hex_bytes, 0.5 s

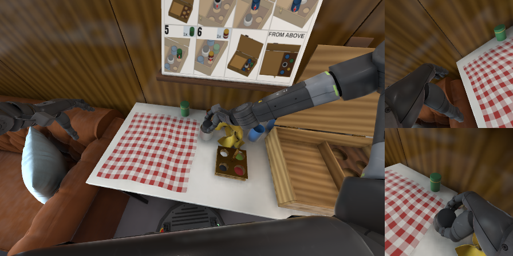R 78 486 393, -43 90 -2, -5 0 100, 41, tips 15 17 125, 24 72 126, 6 73 125, -10 42 56, -22 42 51. L -394 363 304, 2 99 17, -8 17 -98, 96, tips 15 12 123, 21 -106 124, 4 -106 125, -13 -107 122, -28 -104 102. Base. Camera 587, 0 79 61, 100 0 0

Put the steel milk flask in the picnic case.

6D367F4E47678369ACBB480080080080480F80180380B80D7FF80D7F48008008007FC7FC804800800800000800800800800800800800800800800800800800800800800800800
